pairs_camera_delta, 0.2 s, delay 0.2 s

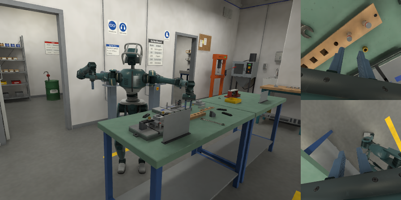R -543 -115 1637, -3 97 23, -30 -23 93, 26. L 328 66 1520, -5 97 23, -99 -8 12, 30. Base. Camera 502, 3 -97 -23

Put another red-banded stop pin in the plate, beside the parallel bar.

R: position x=+0 y=+0 z=+0 | L: position x=+5 y=+9 z=-23 rotation rx=-0.1 ry=-3.9 rz=-1.3 | base forward=+0 left=+0 turn_left=+0.0
